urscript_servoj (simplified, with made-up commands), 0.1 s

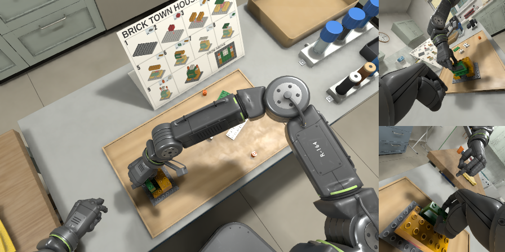R joints 101 28 -113 94 113 -37 -24, 516 2 926, 1 0 -100, 21 98 0, 5, tips 14 26 90, 15 49 91, 6 38 53, -9 36 47, -18 35 42. L joints 86 57 -91 98 128 -44 -48, 527 136 976, 2 -32 -95, -32 89 -31, 0, tips 17 -37 67, 15 -40 104, 5 -37 62, -8 -34 55, -19 -32 50. Torso joints 690. Base. Camera 323 29 1733, 25 -28 -93, -73 -68 1
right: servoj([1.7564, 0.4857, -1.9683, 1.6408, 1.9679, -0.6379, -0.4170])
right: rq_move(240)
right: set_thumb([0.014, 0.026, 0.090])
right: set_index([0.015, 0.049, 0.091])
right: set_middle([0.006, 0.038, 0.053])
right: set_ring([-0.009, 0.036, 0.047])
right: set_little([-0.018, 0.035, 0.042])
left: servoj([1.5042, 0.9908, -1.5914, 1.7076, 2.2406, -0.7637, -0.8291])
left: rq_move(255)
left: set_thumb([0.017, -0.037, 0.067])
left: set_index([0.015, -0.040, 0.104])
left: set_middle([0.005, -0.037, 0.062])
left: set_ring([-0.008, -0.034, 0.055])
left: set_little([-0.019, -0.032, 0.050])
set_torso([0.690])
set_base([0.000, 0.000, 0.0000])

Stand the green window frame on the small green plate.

right: servoj([1.7490, 0.4998, -1.9706, 1.6535, 1.9600, -0.6062, -0.3989])
right: rq_move(255)
right: set_thumb([0.015, 0.033, 0.088])
right: set_index([0.016, 0.042, 0.088])
right: set_ring([-0.009, 0.036, 0.046])
left: servoj([1.5022, 0.9872, -1.5910, 1.7029, 2.2411, -0.7636, -0.8312])
left: set_thumb([0.017, -0.037, 0.068])
left: set_index([0.014, -0.040, 0.104])
set_base([0.000, 0.000, 0.0002])
